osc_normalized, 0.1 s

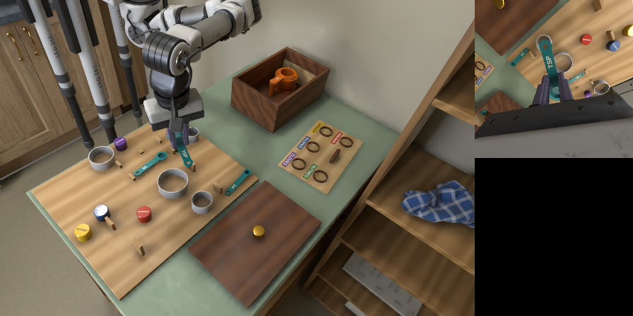R 661 -273 230, 1 4 -100, -45 -89 -4, 17. Base. Camera 1053 -613 770, -37 54 -76, 78 62 7

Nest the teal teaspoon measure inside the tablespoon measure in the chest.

[-0.001, 0.181, -0.022, 0.010, -0.020, -0.115, 0.74, 0.000, 0.000, 0.000]
